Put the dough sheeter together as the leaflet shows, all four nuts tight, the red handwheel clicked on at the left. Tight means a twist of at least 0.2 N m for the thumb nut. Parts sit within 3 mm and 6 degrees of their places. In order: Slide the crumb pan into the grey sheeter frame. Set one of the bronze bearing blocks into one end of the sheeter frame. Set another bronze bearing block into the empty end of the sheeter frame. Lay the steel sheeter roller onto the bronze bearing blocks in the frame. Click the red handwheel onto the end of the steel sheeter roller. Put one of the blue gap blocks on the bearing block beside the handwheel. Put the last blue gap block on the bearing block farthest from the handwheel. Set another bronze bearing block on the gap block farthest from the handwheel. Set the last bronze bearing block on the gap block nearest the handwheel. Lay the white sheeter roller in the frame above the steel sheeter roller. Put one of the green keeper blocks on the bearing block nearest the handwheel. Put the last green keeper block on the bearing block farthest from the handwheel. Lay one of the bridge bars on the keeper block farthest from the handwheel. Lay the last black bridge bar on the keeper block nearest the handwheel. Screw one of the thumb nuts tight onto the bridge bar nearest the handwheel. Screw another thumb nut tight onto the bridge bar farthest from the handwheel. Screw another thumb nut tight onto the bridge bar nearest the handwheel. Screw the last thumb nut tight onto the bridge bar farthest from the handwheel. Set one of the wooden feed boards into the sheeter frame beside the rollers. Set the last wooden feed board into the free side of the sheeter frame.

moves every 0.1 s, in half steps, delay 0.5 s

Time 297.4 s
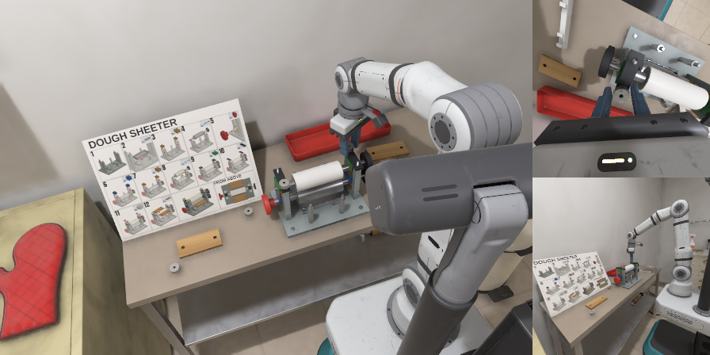C549 R534699438500600499428500431033e562605358

R500500500500390500500
R500500500500390500500
R500500500500390502500
R500500500500390502500
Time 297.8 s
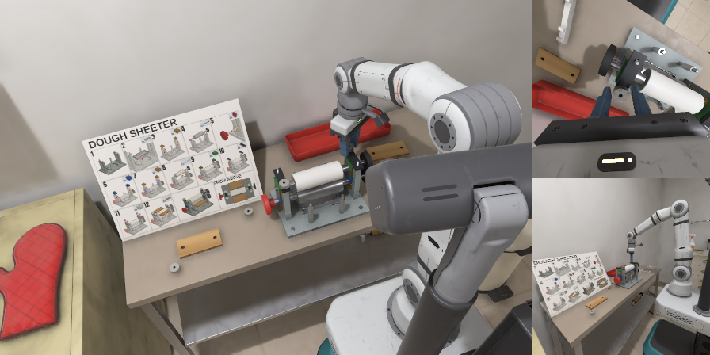C549 R533699438500600499440499420033e562605358

R500498500500390500500
R500498500500388500500
R500500500500388500500
R500500500500390500500
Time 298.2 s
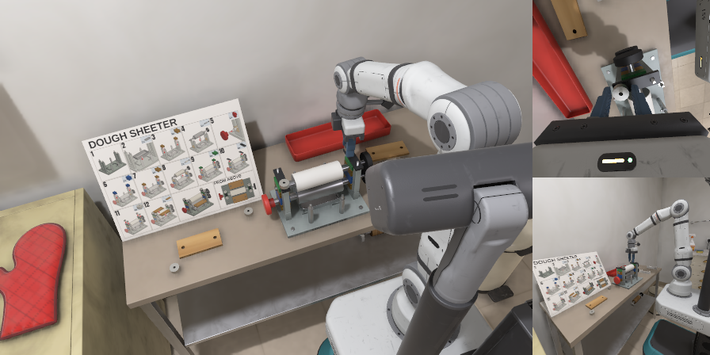C549 R533699438500600499517499401033e561605358

R500500498500390500500
R500500500500390500500
R500500500500390500500
R500500500500390500500
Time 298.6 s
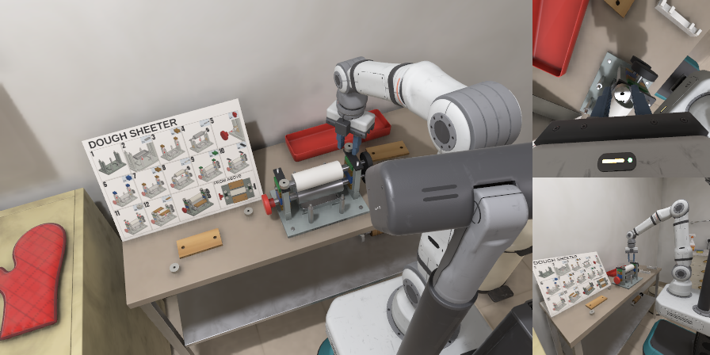C549 R533699438500600499585500447033e562605358

R500500500500390500500
R500498500500390500500
R500500500500388500500
R500500500500388500500
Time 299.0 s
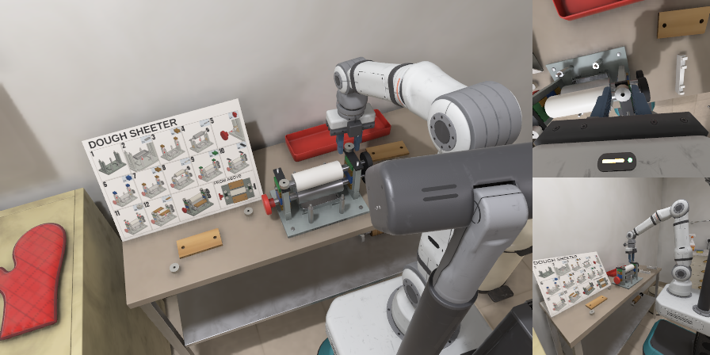C549 R533699438500600499596500527033e562605358

R500500500500390500500
R500500500500390500500
R500500500500390500500
R500500500500390502500
